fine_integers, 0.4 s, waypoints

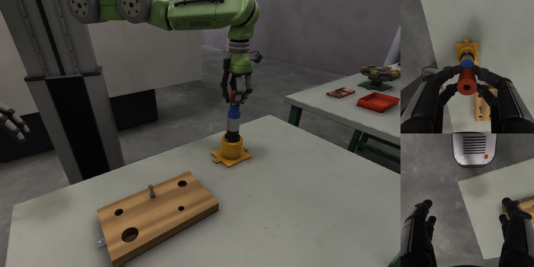R 381 -80 239, 0 0 -100, 0 100 0, 126, tips 18 -74 147, 18 74 147, -18 74 147, -18 -74 147. L 330 578 232, 0 0 -100, 99 17 0, 14, tips 19 15 147, 18 -15 147, -18 -14 147, -18 15 147. Base. Camera 932 268 497, -82 26 -51, 30 95 -1
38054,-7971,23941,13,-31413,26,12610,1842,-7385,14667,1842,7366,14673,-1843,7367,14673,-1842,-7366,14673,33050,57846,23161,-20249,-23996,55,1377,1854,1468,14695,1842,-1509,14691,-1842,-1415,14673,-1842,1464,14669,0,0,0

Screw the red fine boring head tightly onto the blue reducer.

38062,-7946,23941,12,-31405,13,12610,1842,-7381,14668,1842,7362,14674,-1842,7362,14674,-1842,-7362,14674,33120,57854,23170,-23898,-20419,-21,1144,1854,1468,14595,1842,-1308,14706,-1842,-599,14631,-1842,1171,14605,19,-9,-1
